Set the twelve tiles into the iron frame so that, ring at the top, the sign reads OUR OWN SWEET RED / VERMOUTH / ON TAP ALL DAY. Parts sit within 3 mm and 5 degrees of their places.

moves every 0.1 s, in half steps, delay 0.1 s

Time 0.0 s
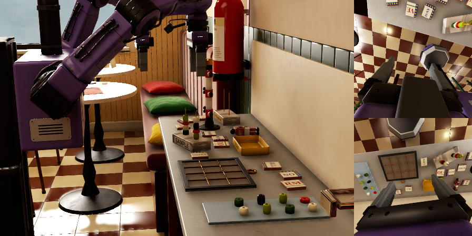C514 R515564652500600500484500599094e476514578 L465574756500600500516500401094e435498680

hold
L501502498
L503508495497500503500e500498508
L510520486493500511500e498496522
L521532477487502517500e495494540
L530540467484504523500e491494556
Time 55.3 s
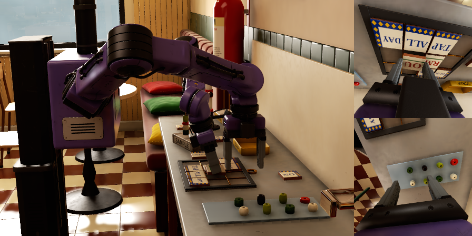C514 R541611561500600500600500508072e476530513 L527631620527596510492492599054e507550693

L500510500
L502504499
L505502497
L503502497504502493500
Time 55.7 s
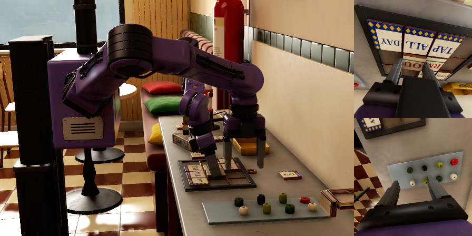C514 R541611561500600500600500508072e476530513 L527634620528595509492493599054e507551693

L500504500506502487500
L498504499
L498502501502500494500
hold
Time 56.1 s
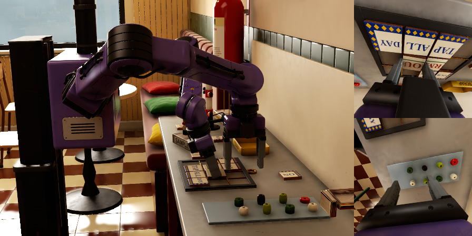C514 R541611561500600500600500508072e476530513 L527634619534594511492491599054e507550691

hold
L500500500
L500500500500500500510
L500500500500500500508
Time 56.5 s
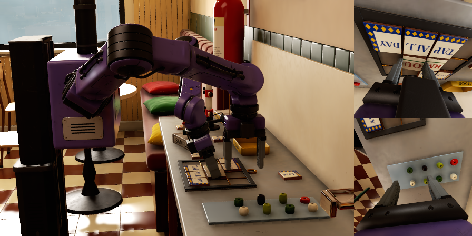C514 R541611561500600500600500508072e476530513 L527634620534593511492491599054e507550691

hold
hold
R499500504 L500498500498500499500
R494500521502500501500 L501488498490500499500
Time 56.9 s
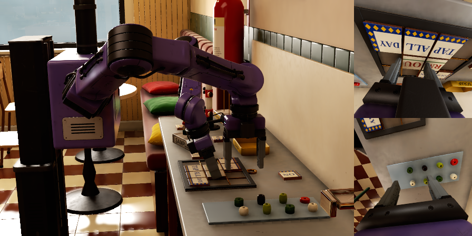C514 R541611561500600500600500508072e476530513 L527634619534593511492491599062e507550691

R490500545 L501474498484498500510
R482500576506500502500 L509458513483494502500e495490548
R477500601508498500500 L517448536491486504500e491480556
R472500621510498501500 L534448573496472507500e486476569
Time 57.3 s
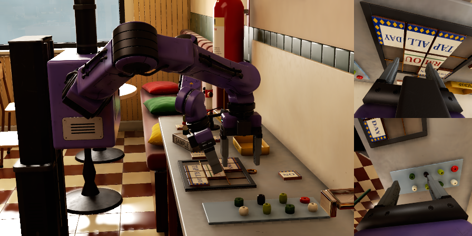C514 R539611570500600502600500508072e479529515 L527629620534594504490500599072e507549696

R468502634512498501500 L545454601497458510500e479472577
R467502640512500501500 L551464626497446512500e472474588
R466504644514500502500 L550474638497440512500e468480589
R466506644514500502500 L544480644495438511500e461484591
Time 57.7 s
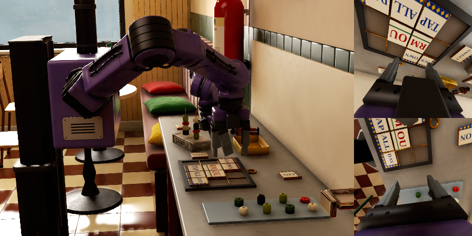C514 R534611593499600508600500509072e487527523 L536622638526596509464500593072e504545709

R466508644514500502500 L537486647495438511500e457492590
R466508644514500502500 L529492648493438511500e451496590
R466510644514498502500 L522496649491438510500e448504587
R468512645515498500500 L514500651491438510500e442508586
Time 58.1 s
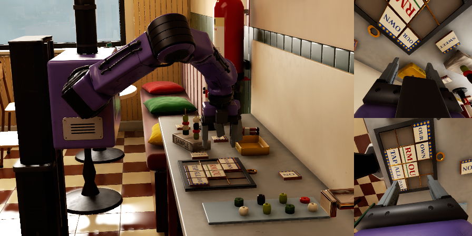C514 R528613618498599515600500509072e497527537 L542619664515598513432501573072e496543726

R466516644515500500500 L506504649489438510500e437512582
R466520642515500500500 L498510648490438508500e431516579
R467524640514500502500 L492514647490440506500e426520575
R469532639514500502500 L484520647488440505500e421528572
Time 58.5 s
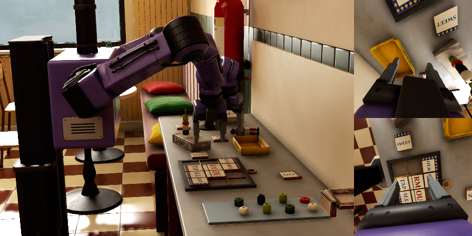C514 R523616644498597523600500510072e505529554 L544620691505599510409500542072e485545741

R471540633514500502500 L479526641489440503500e418530565
R473550617514500502500 L474536628489440503500e423530554
R479556594515500500500 L475542607489446501500e437534541
R486554558 L480544573492458500500e455530527
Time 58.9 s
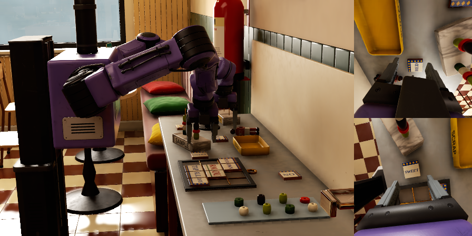C514 R517623666496595530599501510072e510535572 L540625715500600503400500507072e471550754

R494546531508500500500 L489540543496472501500e476518514
R499528512 L493528519
L498512506500494500500
hold
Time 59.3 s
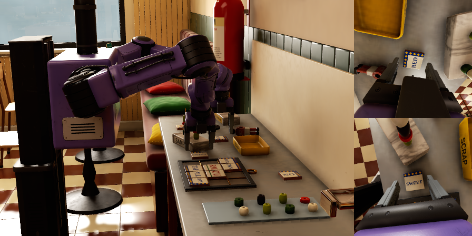C514 R516631672496594534599501510072e511542579 L538632723500600500400500490072e465554757

hold
hold
R501516498
R502530499
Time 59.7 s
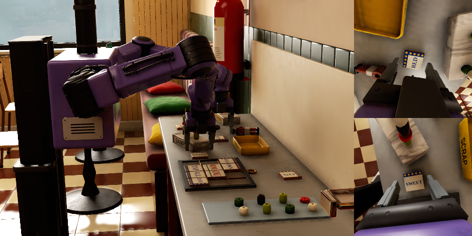C514 R516631672496594534599500510072e511542578 L538632723500600500401500489072e465554757

R501532498
R500522500e499502510
Re498496508
hold
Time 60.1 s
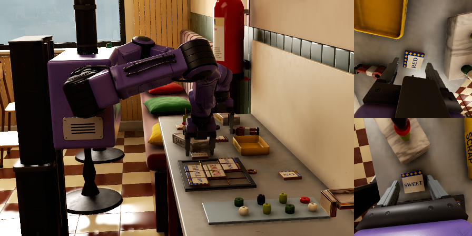C514 R517636672496594534599500510072e512544580 L538632723500600500401500490072e465554757

hold
R500500500500500500478
hold
hold
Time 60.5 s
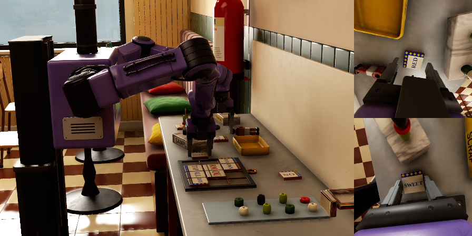C514 R516636672496594534599500510054e512544580 L538632723500600500401500490072e465554757

hold
hold
R500500500500500500495
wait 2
R500486500
R501472496
R507456488500512500500
R515446473500528500500
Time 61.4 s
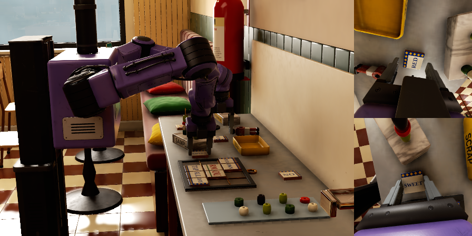C514 R517634672496594534599500510054e511543580 L538632723500600500401500490072e465554757

R531446444500556500500
R546450415500580500500
R559466389501602502500
R564478376502612507500
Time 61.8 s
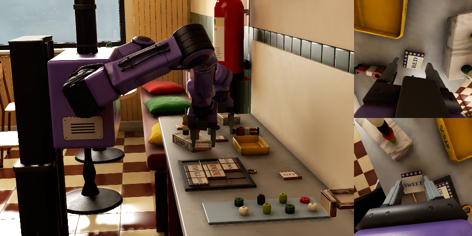C514 R521625664506594534598500481054e509533572 L538632723500600500401500490072e465554757

R566492371502616509500e465444445
R564502368501618511500e469456454
R561510371499614510500e474468464
R557518381499606510500e484484473
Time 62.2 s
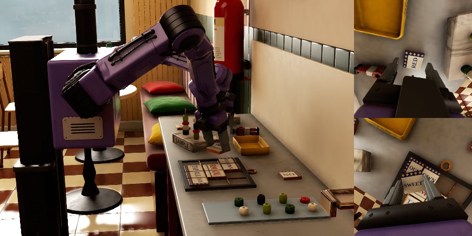C514 R532622641523594525563505423054e502522561 L538632723500600500401500490072e465554757

R545524402500582508500
R532530428498556506500
R517532459499530504500
R507530483
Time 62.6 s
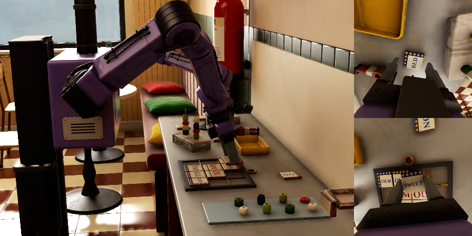C514 R540626623528595512514508401054e500521556 L538632723500600500401500490072e465554757

R501522496
R500514500
hold
hold
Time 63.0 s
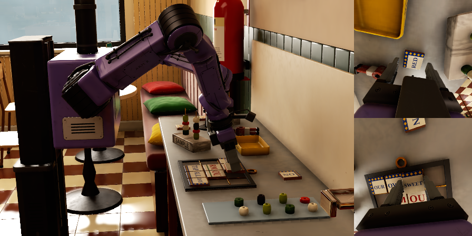C514 R541630621527596510508508401054e502523557 L538632723500600500401500490072e465554757

R500500500
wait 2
R500508500 L501514498
R500516500500502500500 L499528498
R500518500 L499532498
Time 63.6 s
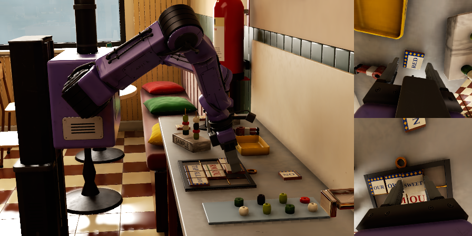C514 R541631621527596510509508401054e502523557 L538632723500600500401500490072e465554757

L501522498
R503502497 L500510500
R505500495501500498500 L500502500500500500479
R503502495502500492500
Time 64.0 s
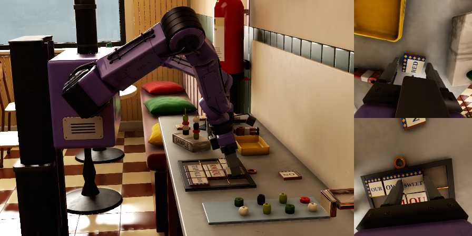C514 R542633621527596509508508401054e503524558 L538637723500600500401500490072e466555757

R501506498504500486500
R500506500 L500500500500500500495
hold
R500502500
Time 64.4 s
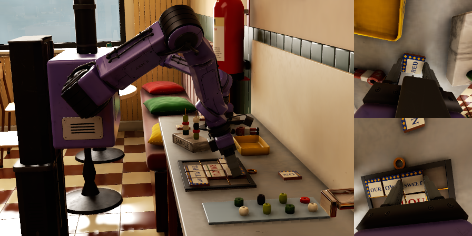C514 R542634621533594511508509401054e503523559 L538637723500600500401500490054e467555757

hold
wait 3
R500500500500500500510
R500500500500500500508
hold
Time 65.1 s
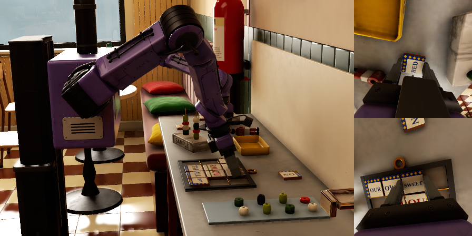C514 R542634621533594511508509401059e503523559 L538637723500600500401500490054e467555757

hold
R499494498496500499500e494488513 L500492500
R499482496486500498500e489478526 L500480500
R500468494482500499510 L500466485
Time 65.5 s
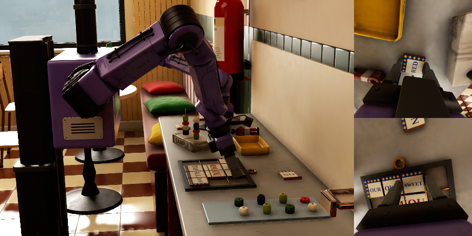C514 R542634621533594510508508401062e503523560 L538637723500600500401500490054e466555757

R499462496 L500454463
R501458490495500503500 L504448424e527476483
R499454481499500504500 L507452382e549474470
R501450465500500506500 L509462351500502500500
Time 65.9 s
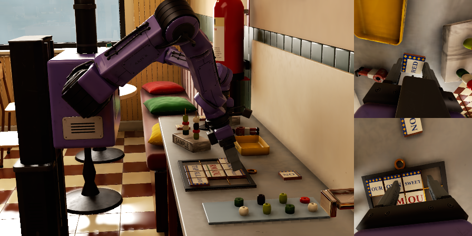C514 R542628620533594503508500400072e500519562 L538630717500600500401500489054e468552756

R498448452499500510500 L509474337
R500452438499500512500 L509482335499502502500
R499458427498500514500 L508488332501500502500e594470405
R500468421498500514500 L508492332501500502500e591478394
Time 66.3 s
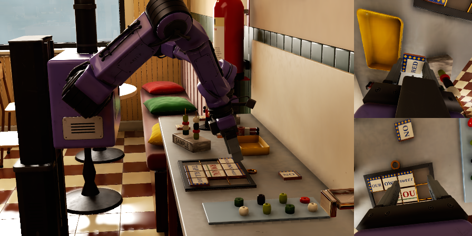C514 R541619612529596503508500400072e495515551 L540624690500600501400500491054e481545745

R499474417498500514500 L508496330501500502500e585486382
R499480417498500514500 L508500330501502504500e578490372
R498484415498500514500 L508502330501502504500e570500361
R500486415498500514500 L508504330501500502500e560510354
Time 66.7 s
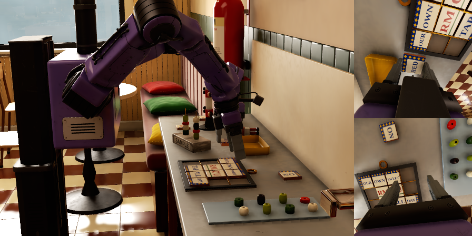C514 R541614598520598502509501400072e489516538 L541623660497600503400497491054e497542724

R500488413496500514500 L508506330501500502500e547518349
R500490415496500514500 L508510332501500502500e534526343
R498494415496500514500 L509514337501500502500e520536340
R499496419498500514500 L508518353501500502500e504540352
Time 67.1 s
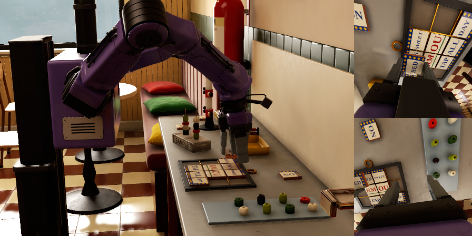C514 R541612582512599501509500400072e483518528 L542624630494600505401495491054e505544698

R500496423498500514500 L507524380e496544377
R499498434499500512500 L505526421e493538417
R500498446497500510500 L505528460
R499498458 L503524488
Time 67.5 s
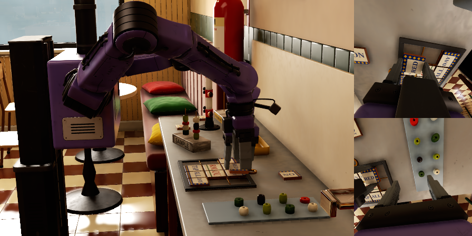C514 R541611568504600501509501400072e478520522 L542628608492600506401493491054e505552675

R501498467498500506500 L502518501
R500500475 L501510502
R500500485 L502504501
hold
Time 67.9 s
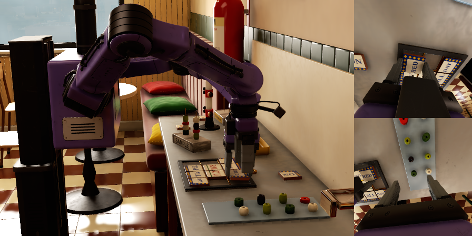C514 R541611562500600501509501400072e476521520 L542632606493600506401494491054e505554673

hold
hold
L502508501
L502516501
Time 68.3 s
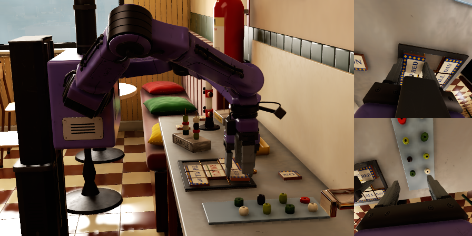C514 R541611561500600500509500400072e476522519 L543632606493600506401494491054e505554673

L502516501
L502510501
L502502499
L505502497
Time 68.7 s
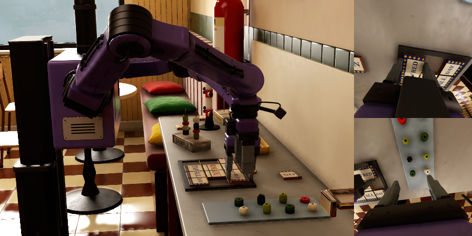C514 R541611561500600500509500400072e476521519 L543634606493600506401494491054e505556672

L503506497494500492500
L502510501489500487500
L499508502489500487500
hold
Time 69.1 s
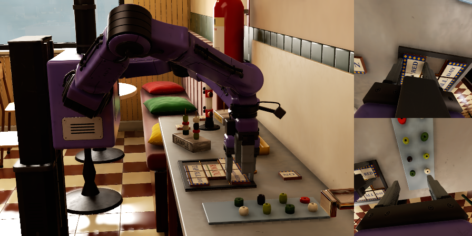C514 R540611561500600500509500400072e476521519 L543635606497600503400497491054e505555674

hold
hold
L500500500500500500510
L500500500500500500508
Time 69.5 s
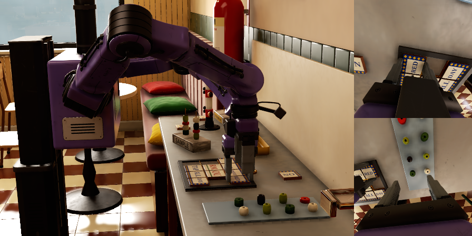C514 R541611561500600500509500400072e476522519 L543636606500600500400500491054e506554676

hold
L500500500
L500498500
L500488500
L500472500500500500510
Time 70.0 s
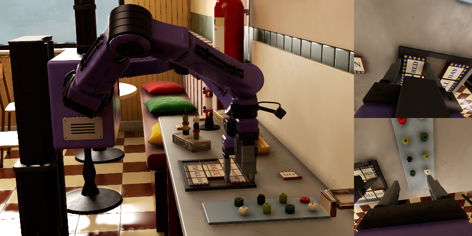C514 R541611561500600500509500400072e476521519 L543636606500600500400500491062e506554676

L499446504e498474514
L495422509e496458524
L490394528e492438544
L482376551e487422565
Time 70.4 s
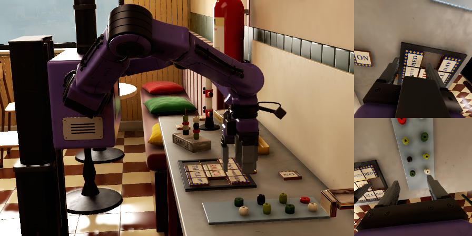C514 R541611561500600500509500400072e476521519 L543626607500600500400500491072e506550678

L472374580e480416592
L462384602e472420613
L455404622e461430628
L451422636e451444636
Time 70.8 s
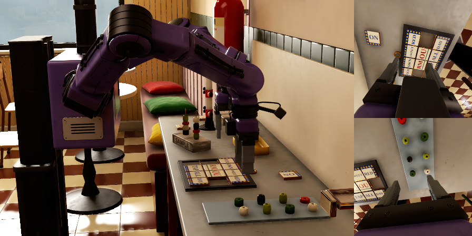C514 R541611561500600500509500400072e476522519 L538604621501600500400501491072e503535693

L447438643e440460639
L446450647e430474639
L445462651e422490638
L445470653e412504634
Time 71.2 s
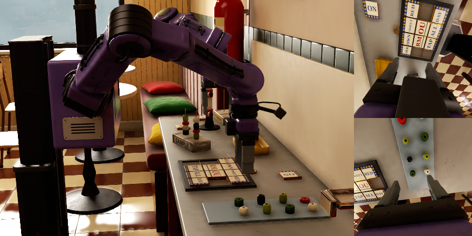C514 R541611561500600500509500400072e476521519 L530593646501600499400501491072e493527718

L444478655e401516629
L444484655e393532620
L446490649e390544609
L449494637e395554592
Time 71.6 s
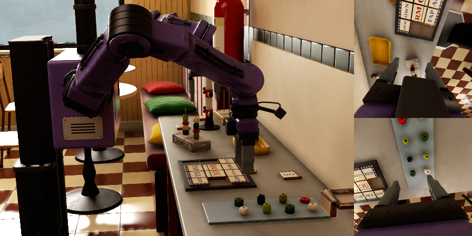C514 R541611561500600500509500400072e476521519 L520589673501600499400501491072e476529741

L457498615
L467500586
L480502551
L492502523
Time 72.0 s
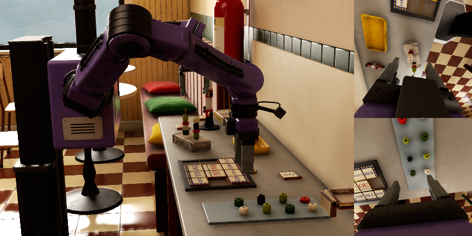C514 R540611561500600500509500400072e476522519 L513588693500600499400500491072e460539756

hold
hold
hold
L497500520500486500500
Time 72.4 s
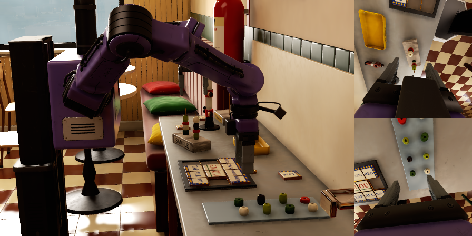C514 R541611561500600500509500400072e476522519 L513588694500600500400500491072e458540757

L494500540500470500500
L490502568500440500500
L488504590500414500500
L485506612500392500500
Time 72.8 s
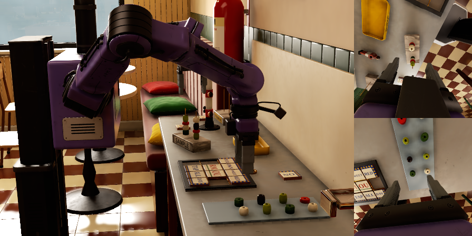C514 R541611561500600500509500400072e476522519 L512588702500600500405500468072e453543759

L483510624500384500500
L481516632502378501500
L481522634502378501500
L483528634501378502500
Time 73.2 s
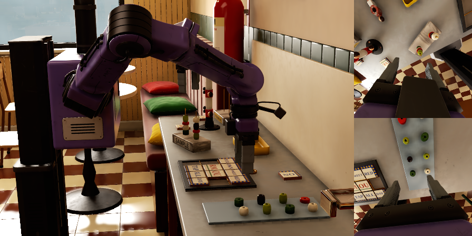C514 R541611561500600500509500400072e476522519 L509590724500600499449500414072e440557764

L483536632501378502500e449572497
L482544630501376502500
L481554625502376501500
L483568618502376501500
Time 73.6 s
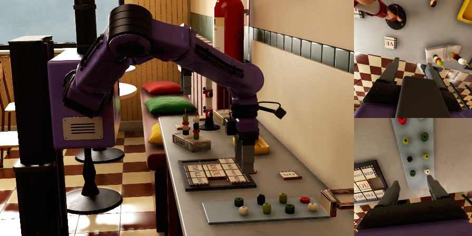C514 R541611561500600500509500400072e476521519 L507597747500600499521499402072e431571764

L485582610502376501500
L487598594501376502500e470538488
L488608577502378501500e475536487
L492608554502382501500e478532488
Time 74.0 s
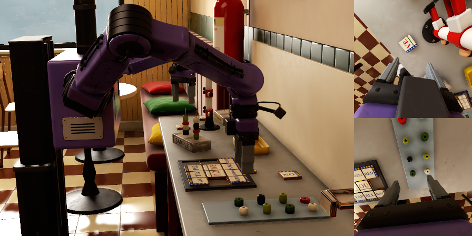C514 R541611561500600500509500400072e476522519 L505612765500600499583500444072e424578762

L495600536502390501500e486524490
L497582518502414499500e489514493
L499560510502440499500e491510495
L499534504502468499500
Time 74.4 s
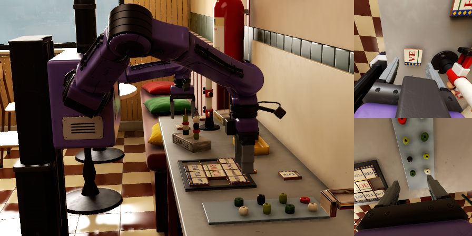C514 R541611561500600500509500400072e476521519 L504629771500600499600500503072e422583760

L499514502
hold
hold
hold
L501506498500516500500
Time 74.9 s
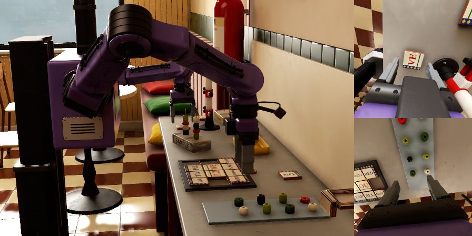C514 R541611561500600500509500400072e476522519 L504632772500600500599500512072e421583760

L501514498500528500500
L501522498500526500500
L500524500
L500520500
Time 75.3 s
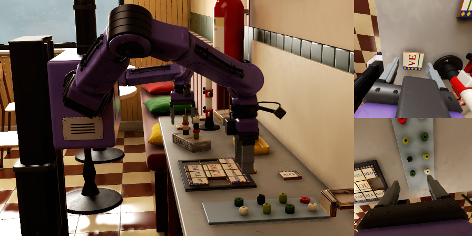C514 R541611561500600500509500400072e476522519 L504634772500600500600500500072e421584760

L500514500
hold
hold
hold
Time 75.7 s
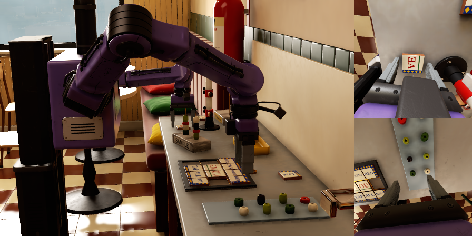C514 R541611561500600500509500400072e476522519 L504637772500600500600500499072e421584760

L500500500500500500478
hold
hold
hold
